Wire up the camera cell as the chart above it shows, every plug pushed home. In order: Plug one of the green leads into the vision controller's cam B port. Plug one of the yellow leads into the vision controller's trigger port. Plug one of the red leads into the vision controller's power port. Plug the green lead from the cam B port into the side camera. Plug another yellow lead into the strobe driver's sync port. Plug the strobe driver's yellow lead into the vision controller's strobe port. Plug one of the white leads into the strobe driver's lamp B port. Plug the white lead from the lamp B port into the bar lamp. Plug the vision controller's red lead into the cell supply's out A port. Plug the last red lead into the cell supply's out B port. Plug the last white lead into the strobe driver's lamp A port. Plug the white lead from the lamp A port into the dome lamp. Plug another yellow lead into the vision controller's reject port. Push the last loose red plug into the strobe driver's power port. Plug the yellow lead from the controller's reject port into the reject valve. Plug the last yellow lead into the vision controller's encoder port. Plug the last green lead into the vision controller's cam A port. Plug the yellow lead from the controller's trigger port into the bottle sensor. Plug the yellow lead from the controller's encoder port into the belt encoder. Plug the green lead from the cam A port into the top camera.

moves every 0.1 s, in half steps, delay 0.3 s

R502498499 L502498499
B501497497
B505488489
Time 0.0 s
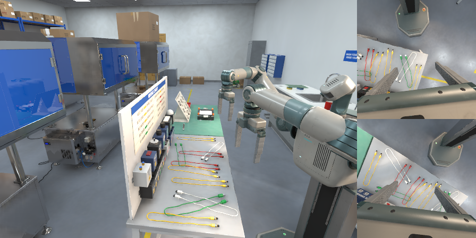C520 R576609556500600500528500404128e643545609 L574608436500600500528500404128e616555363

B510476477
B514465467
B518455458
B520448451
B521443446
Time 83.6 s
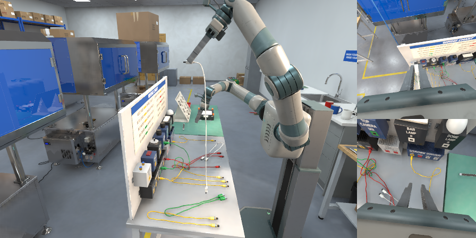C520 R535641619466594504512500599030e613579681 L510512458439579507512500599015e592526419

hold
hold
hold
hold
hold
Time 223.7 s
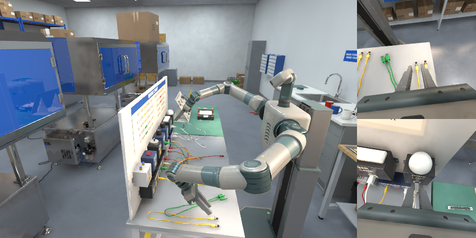C520 R493650651440579507512500599015e610585682 L538683431562579497495500400030e569606395

R493498502
R498498499
R502498501 L500500500
R504498499
hold
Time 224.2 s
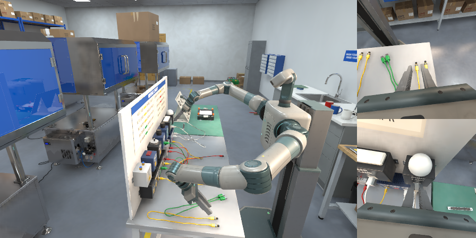C520 R492650651440580507512500599015e609585682 L538683431562579497495500400030e569606395

hold
hold
R502496499499500502515 L508508500
L516522501
L527544502
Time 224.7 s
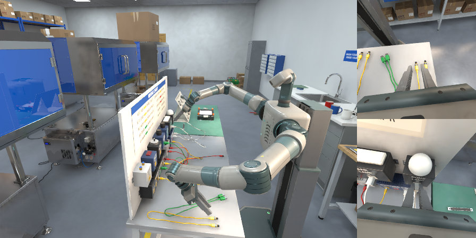C520 R492650651439579508512500599015e610585682 L538683431562579497495500400030e569606395

L533560501500498500500
L529560500
L521550500
L510530501
hold
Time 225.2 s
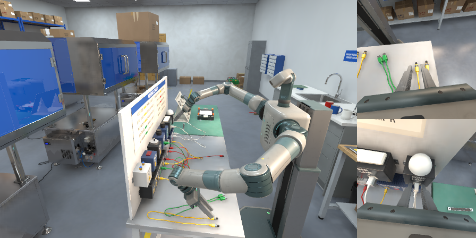C520 R492649651438578508512500599030e610585683 L542690431562579497495500400030e570609394

hold
hold
hold
R502498499 L502498499500500500470
hold
hold
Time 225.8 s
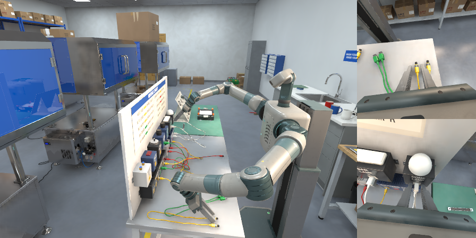C520 R492650651438578507512500599030e610585683 L543696431562579497496500400030e571612393

hold
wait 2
R511486499 L502484501
R522472496501498498500 L500464500499500502500
R538452490503494497500e520474504 L498430501499496504500
R555440483509488492500 L495404503494490507500e507456490
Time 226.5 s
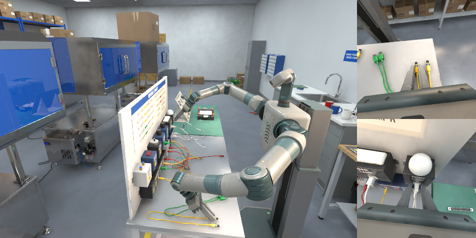C520 R492650651438578508512500599030e610585683 L543696431562579497496500400012e571612393

R563446469517474484500e516470501 L488400505486478513500e512450489
R565464455526460476500e501464490 L477410506476464518500e510450486
R569486441533442466500e485462481 L467428507469448526500e514456487
R573500430537430461500e474458474 L455440510463432533500e515458486
R579508423536420456500 L451446511462422537500
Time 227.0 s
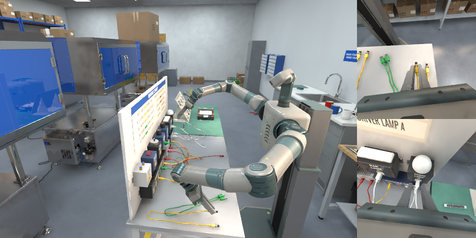C520 R499641649441580507506496600030e615581684 L542683432559581498501497400012e573606391

R583514422534416456500 L447446511465416540500
R588520422530414455500 L447446511469412541500
R588526422526412455500 L445446511473410542500
R586530421519410458500e455486468 L445446511477408541500
R586534421512408458500 L443446510484406539500
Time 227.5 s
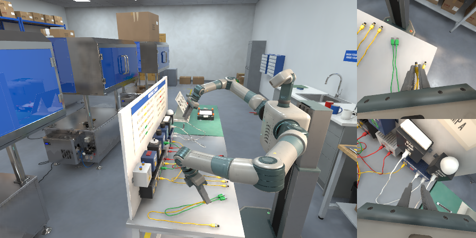C520 R513641635460591504458477588030e611574680 L533670433541591499546479414012e577597388

R587536423508406459500 L443446510491406539500e520474489
R589538424504406457500 L443446510494404540500e520476489
R589540424500406458500 L443444510499404539500e520478489
R589542424495406461500 L443444510505404539500
R587546425488406461500 L443444508510406536500
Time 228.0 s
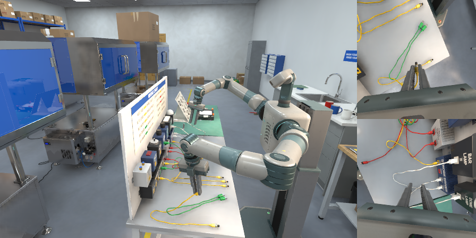C520 R530647620486599501410487542030e604571675 L522660435513599502592488462012e582592384

R587548425482408461500 L443444508516406538500
R586550427478408462500e443544467 L443442508520406537500
R588554428473410463500e445548467 L444444506527406537500
R588558428469410464500 L444442506531408536500
R588562428463412464500 L446442507537410536500
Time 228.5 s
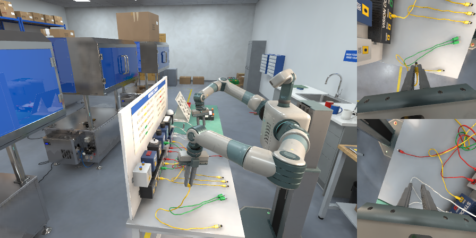C520 R547656604514599498403513478030e594575669 L510650437485599504595513527012e587589382

R586566427458414465500 L446442507542414535500e515498492
R584570429454416466500 L447448511544418534500
R580572434453422469500 L451470523543426529500
R574572440452430471500 L460500538540438526500
R557560454461448478500e469580470 L469540562532454520500
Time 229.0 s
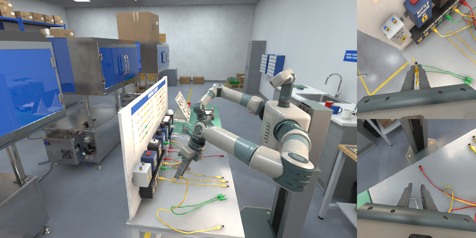C520 R564668590540591495440522423030e583587662 L498639438458591506555520581012e591589379

R541544466472464483500 L478574581525468516500
R525526480482480491500 L486604596
L492620604e428530548
L497628608503498503500
R504500501 L497630608
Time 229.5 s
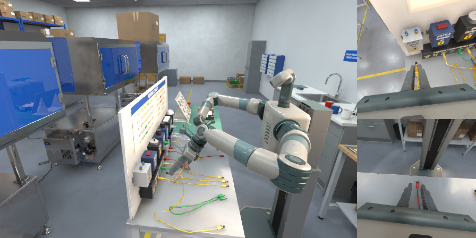C520 R577681578559580493483504402030e575604656 L490641446441580507515503599012e588592380

L492628604
L481620594e417552576
L461602574
L447582553
L445556532
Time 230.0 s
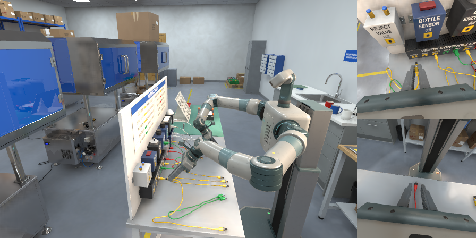C520 R578683577561579492487500401030e575607655 L488666467439579507512500599012e573599391

L451534517
L467516507
hold
hold
hold
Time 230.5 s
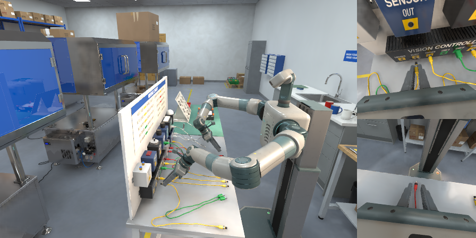C520 R578683577561579492487500401030e575607655 L478682477439579507512500599012e562607402

hold
L495496503
L489496503
L484496504
L485496502
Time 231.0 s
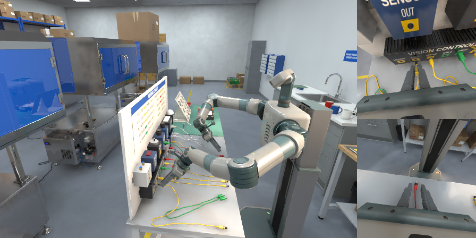C520 R578683577561579492487500401030e575607655 L476683478439579508512500599012e561608403

L484496504499500502500
L484496504
L480496503e486498519
L478496504e486498519
L476496503e486498519
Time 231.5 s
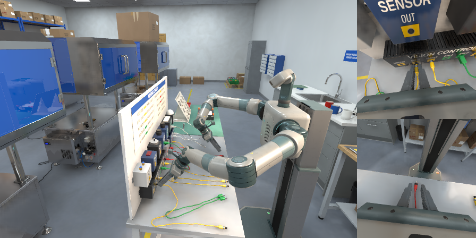C520 R578683577561579492487500401030e575607655 L473683478439579507512500599012e560608405

L476496503
hold
hold
L491496502
L498496499
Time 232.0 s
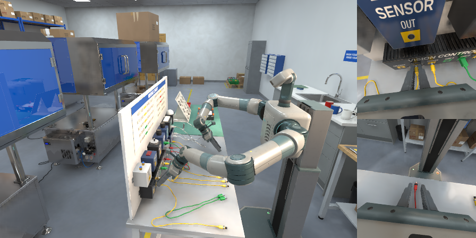C520 R579683577561579492487500401030e575607655 L471683479440580507512500599012e559607407

L500496500
L504496499
hold
hold
hold
hold
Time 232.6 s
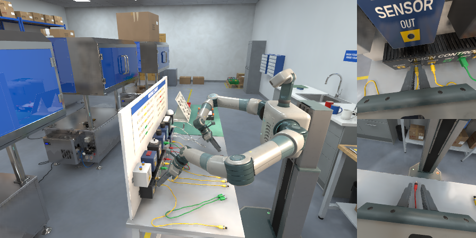C520 R578683577561579492487500401030e575606655 L471683479439579507512500599012e559607406

hold
R508508500 L502496501500500500518
R515522500
R525544499
R530560496
R526562497499498502500
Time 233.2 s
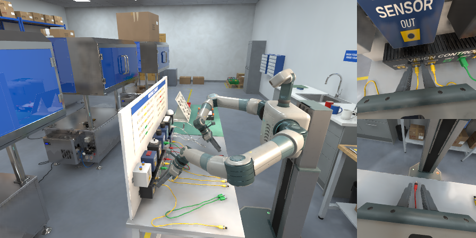C520 R579684577561579492487500401030e575607655 L471683479439579507512500599030e559607406

R520550497
R511530499
R506516500
hold
hold
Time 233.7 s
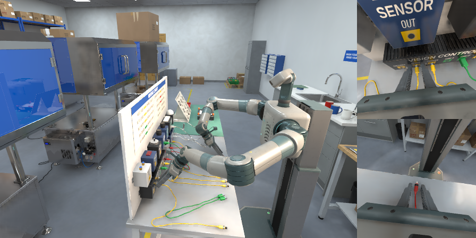C520 R583694577561579492488500401030e575613655 L471683478439579507512500599030e559607406

hold
R502498501
R502498501500500500470
hold
hold
hold
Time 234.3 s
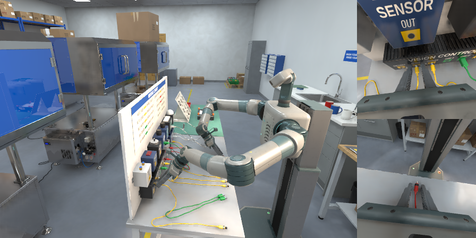C520 R583696577561579493488500401030e575615655 L471683478439579507512500599030e559607406

hold
hold
R502482501 L513484500
R500462500502502501500e498472501 L521470498
R496428499503504503500e499450504 L538452492496504499500e514472481
R490400497509510505500e498428501 L552444486489512495500e519460477
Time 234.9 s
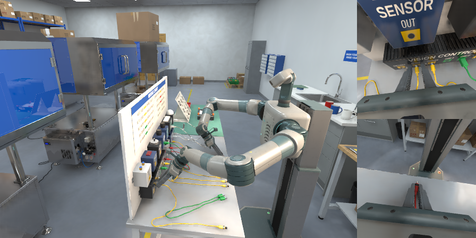C520 R583696577561579493488500401012e575615655 L471683478439579507512500599030e559607406

R478390491518524509500 L559454478478528489500e519454478
R463398485529540515500 L562476468468542482500e518456480
R444410479539556522500 L562494458457560475500e517452484
R430420475546570528500 L567506451453572469500
R422424473547580533500 L570508446451580467500
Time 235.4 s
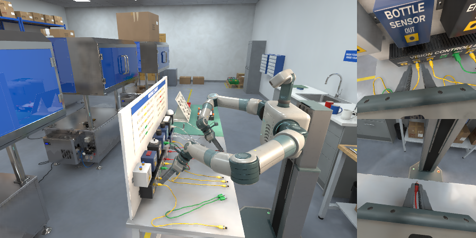C520 R582682576558581493483504402012e575604656 L478676477441580507518505598030e562602402

R419424472544586536500 L573508444454584466500
R419424472539590537500e503392461 L575508445458588465500
R416424473535592537500e506392458 L575508445463590462500
R416424473529594538500e511394455 L575508445470592462500
R416424475524594538500e514398454 L575508443474594461500
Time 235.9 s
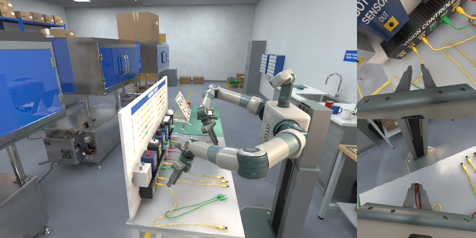C520 R568666571539592496438523425012e574583650 L490676467460591504563525574030e567594398

R416424475518596539500e517404455 L577508443478596460500
R416422475513596539500e520408452 L578508442483596459500
R415422477509596540500e522412452 L577508443489596459500
R415420477503596540500e523416449 L575506443493596458500
R415420477498596541500 L574506440500596458500
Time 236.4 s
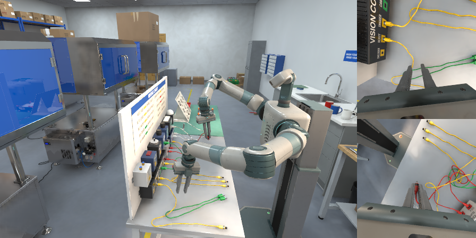C520 R553653566516599498404515476012e576562642 L503678457483599501596516523030e571591394

R414420479494596542500 L576506441504596457500
R416420480487594544500 L576506439509594457500
R416420480483594545500 L576504441513594456500
R418420480476592545500e530438446 L574504440518592453500
R418418480472590546500 L572504438524590453500e498518499
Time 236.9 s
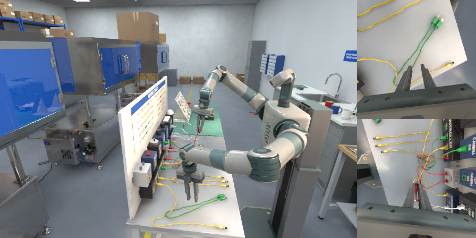C520 R534636561486599502413487547012e581545632 L519680443513599497587487452030e573592391

R418418480466588546500 L572506438529588452500e498520499
R421420485462584545500 L572504438533586453500e498520499
R430430504463576541500 L569504441536580454500e498522499
R442446533464564537500 L561504447536572456500
R463468577473546529500 L550502458531556465500
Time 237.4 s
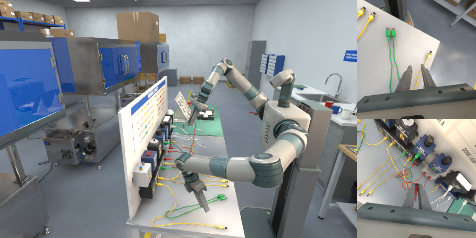C520 R516620556459591505464479591012e588532622 L534682431540591493535477409030e575596390

R481490615480532519500e525520593 L536500471524540476500
R497514645488518511500e523548628
R508536659e521576650 L512496495506512493500
R511558660e520594652
R513576654e518616651
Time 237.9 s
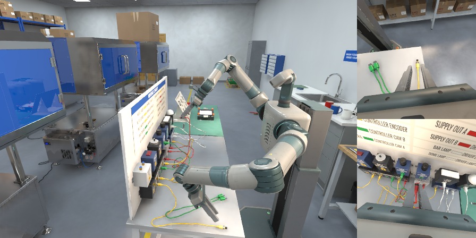C520 R505611564441580507508497600012e594528625 L545683421559580489486497401030e575600389

R511592645e521618635
R511602641e524626624
R509612634e529626613
R508618629e531626599 L502498501
R508626621e532632589
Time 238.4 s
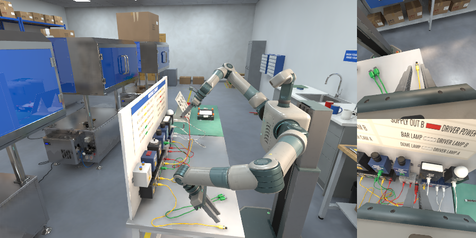C520 R506622595439579507511500599012e598546655 L546683420561579489481501402030e576600389

R507632610
R503642588
R498648564e498594529
R488646526e470580504
R474638495e445570482
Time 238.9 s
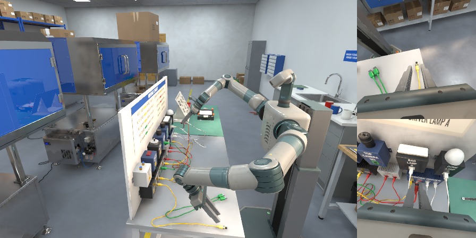C520 R507646620439579507512500599012e605571675 L546683420561579489481500402030e575600389

R456616481e432558468
R442592485
R440562493
R448538499
R468518501
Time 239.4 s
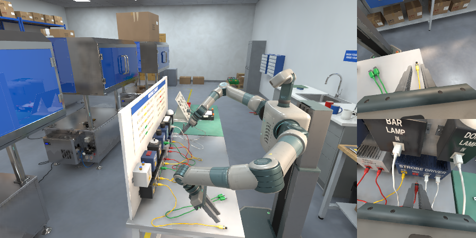C520 R503675626440579507512500599012e599587676 L546683420561579488481500402030e575600389

R485506502
hold
hold
hold
R495498503
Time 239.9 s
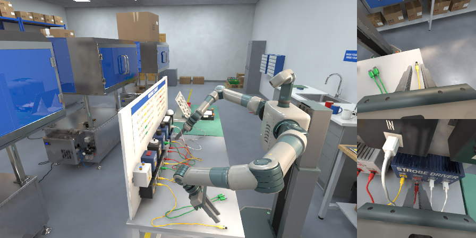C520 R494683625439579507512500599012e592592672 L546683420561579488481500402030e575600389

R489498503
R484498504
R484498504
R484498504
R484498504e485498487
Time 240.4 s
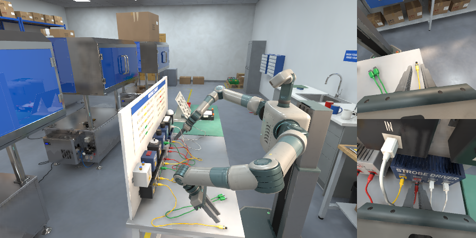C520 R492683625439579507512500599012e591593671 L546683420561579488481500402030e576600389

R480498503e484494485
R478498504
R476498503
R476498505
hold
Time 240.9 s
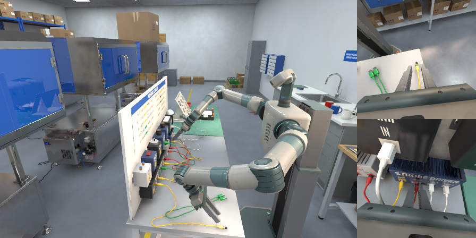C520 R490683626440580507512500599012e590592670 L546683420561579488481500402030e575600389

hold
R491498503
R495498503
R499498502
R502498501
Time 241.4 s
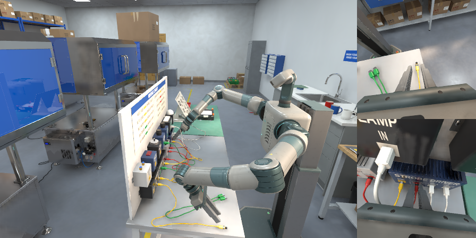C520 R489683626441580507512500599012e588591668 L546683420561579488481500402030e575600389

hold
hold
R500498500499500502500
hold
hold
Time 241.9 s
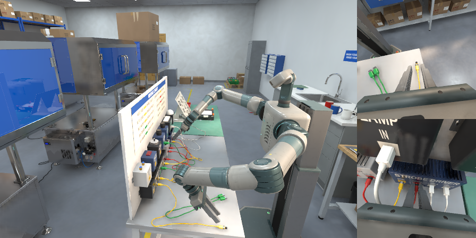C520 R489683626440579507512500599012e589592669 L546683420561579488481500402030e575600389

R502498501499500502518 L509508498
L515522498
L526544495
R502498501 L533560495500498500500
L528562496
L520550497
L511532499499500502500
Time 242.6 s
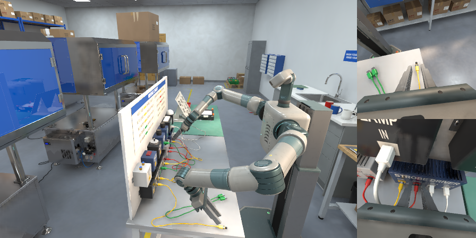C520 R489683626439579507512500599030e589592669 L548686419561579488481500402030e576602388

hold
hold
hold
hold
L502498501500500500470
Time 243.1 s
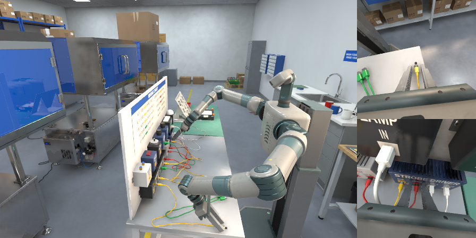C520 R489683626439579507512500599030e589592669 L551696419561579489482500402030e577606387

hold
hold
hold
hold
hold
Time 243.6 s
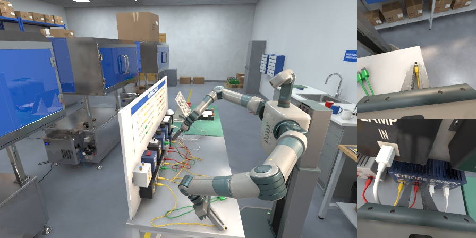C520 R489683626439579507512500599030e589592669 L551696419560579489482500402013e577606387

R510488501 L501482502
R519474499e505496504 L501462502e500480500
R538450497501500498500e521468513 L498426501497496503500
R558428494499500496500e536458521 L493400502492490506500
R582412491499500489500e549462531 L483392501485476514500
R601404488497500482500e559456534 L474400505477460522500
R615402486496500478500 L458412507470444533500
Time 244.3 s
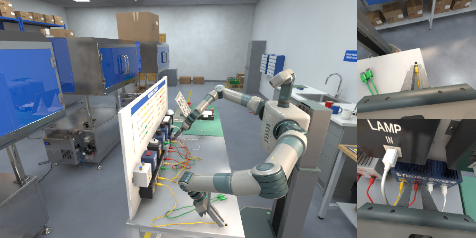C520 R492679626439579507512500599030e591591671 L551689419560579489482499402012e578603386

R621400486497500474500 L448422508463430539500
R623400484496500472500 L441426508464420544500
R623402484496498470500e554440514 L440428507467416547500
R615408484498498472500e549444510 L437428509472412546500
R605418485497498474500e540452506 L438426507476410545500
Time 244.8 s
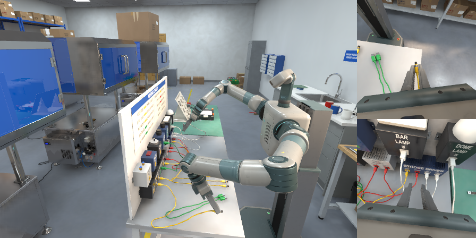C520 R510662624447585506513500599030e603581677 L545672420549587491511483402012e583594383

R582436491497500480500e530464503 L435426508481408544500
R558454494498500485500e518476501 L433426507485406544500
R535474496 L433428507491406543500
L434426506496404543500
R509494498 L434426506500404542500
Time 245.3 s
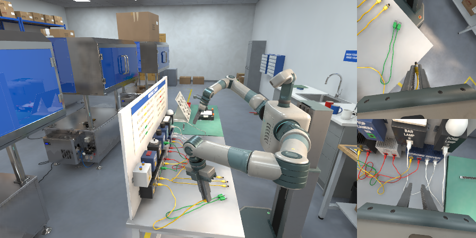C520 R532644621463593504512500599030e613571680 L531657421522597495575480437012e588588381

L434424506505404541500e516478496
L434424506511404541500e516480496
L434424506517406541500e516480496
L434424504522406540500
L435424502526406539500
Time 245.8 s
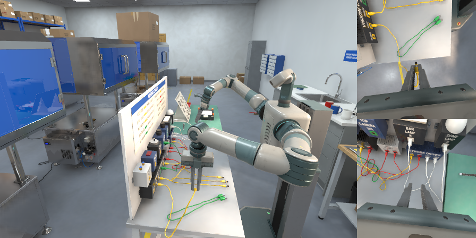C520 R535642620466594504512500599030e615570680 L517642422495600499600505498012e592584379

L435422502533408537500
L435422502537410536500
L437422502542412535500
L437426502546414534500
L441440510547420533500
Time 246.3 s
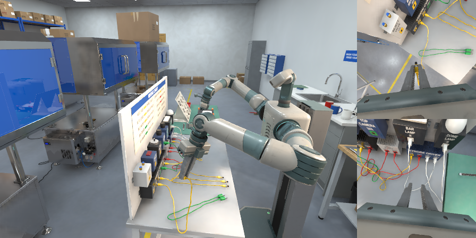C520 R535642620466594504512500599030e615570680 L503628423469595503576523560012e596582378

L444462519545430530500e502500499
L454506536539444524500
L463548554532458520500
L473590571521474513500
L480620582
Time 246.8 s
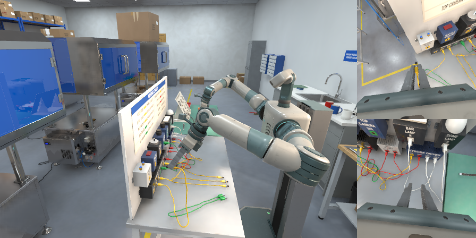C520 R535642620466594504512500599030e615570680 L491616424446584507527510596012e597582377

L483634587
L479634586e438520534
L461610574e431510542
L443580558
L437546538
